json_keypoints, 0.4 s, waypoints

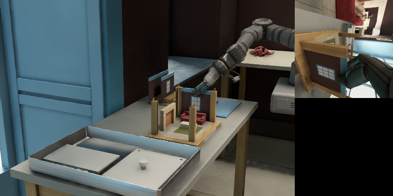R 449 250 129, 71 -2 -71, 1 100 -1, 3, tips 13 30 104, 17 46 105, 3 45 105. Base. Camera 39 1675 538, 38 -88 -28, -92 -40 0
{"arm": {"points": [363.8, 252.2, 213.9, 448.5, 239.0, 129.2, 448.8, 261.6, 128.9], "thumb": [12.6, 30.4, 104.2], "index": [17.3, 45.8, 105.2], "middle": [3.4, 45.4, 105.3]}, "base": [0.0, 0.0, 0.000]}

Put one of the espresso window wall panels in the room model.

{"arm": {"points": [363.9, 252.5, 212.8, 448.6, 233.3, 128.2, 449.0, 267.8, 127.8], "thumb": [12.4, 23.0, 104.3], "index": [17.3, 53.0, 105.2], "middle": [3.4, 53.5, 105.4]}, "base": [0.0, -0.2, 0.000]}
